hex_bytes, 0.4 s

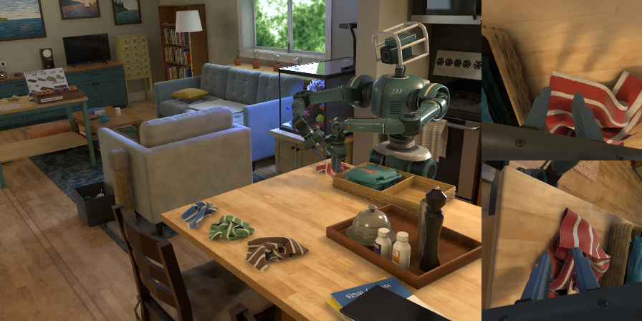R 381 788 2244, 57 77 -29, 69 -64 -34, 30. L 402 791 2070, -2 100 4, -31 -4 95, 30. Base. Camera 843, -2 33 94, 100 5 0

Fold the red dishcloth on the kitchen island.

80C80185083E81C7F1B1B80C7E48587FF7FC855BA4800800800
